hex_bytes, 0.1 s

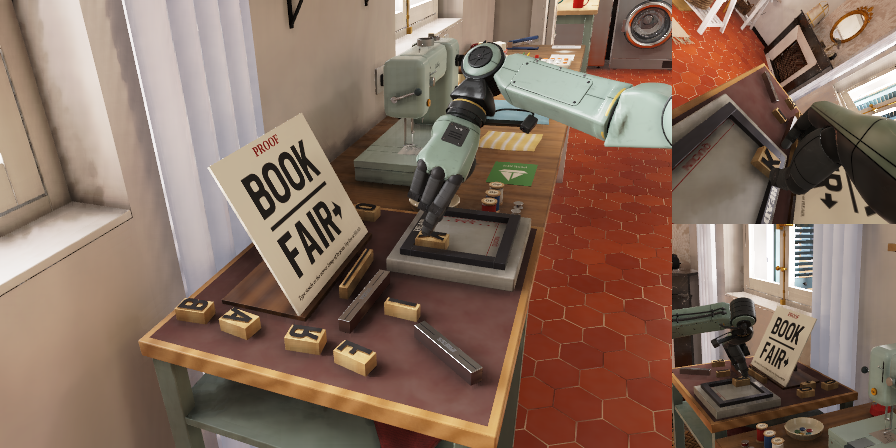R 136 406 823, -30 95 4, -40 -9 -91, 22, tips 19 28 148, 19 86 150, 8 52 83, -13 48 73. Base. Camera 484, -3 44 90, 100 6 0

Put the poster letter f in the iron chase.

7FB8027FD800800800CDD80080080080080080080080080080080580F800800800
